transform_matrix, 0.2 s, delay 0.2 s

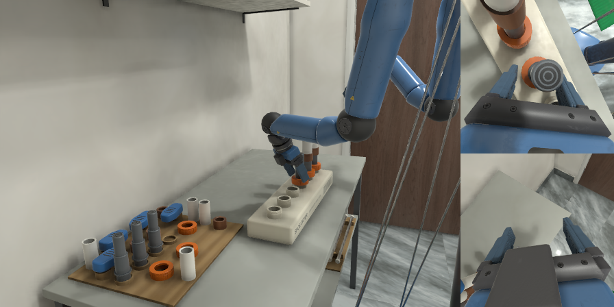R 489 -398 348, 65 -29 -71, -40 -91 0, 94. L 443 74 111, -13 -44 -89, -96 29 0, 70. Base. Camera -314 1080 542, 71 -65 -27, -68 -73 -5
right matrix: 0.648 -0.404 0.646 0.489 -0.285 -0.915 -0.286 -0.398 0.706 0.001 -0.708 0.348; gripper: 0.094
left matrix: -0.256 -0.957 -0.133 0.443 -0.851 0.288 -0.438 0.074 0.458 0.001 -0.889 0.111; gripper: 0.070
base: 0.000 0.000 0.000

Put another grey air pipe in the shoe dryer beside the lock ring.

left matrix: -0.032 -0.999 -0.016 0.441 -0.889 0.036 -0.456 0.130 0.457 0.000 -0.890 0.157
